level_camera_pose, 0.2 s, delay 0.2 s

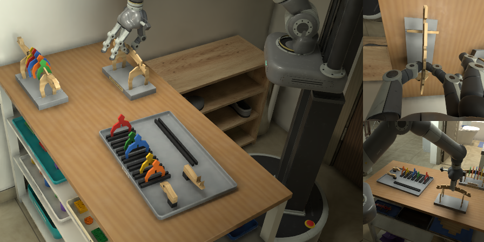R -121 965 1670, -9 99 -6, -81 -10 -58, 0, tips 0 -13 175, 30 94 176, 0 10 177, -30 98 175. Camera 1127, 6 62 78, 100 -9 0
R470741667491599494419490442000t500500500i500500500m500500500r500500500

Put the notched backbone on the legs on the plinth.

R470744667t500513494i500501500m500480490
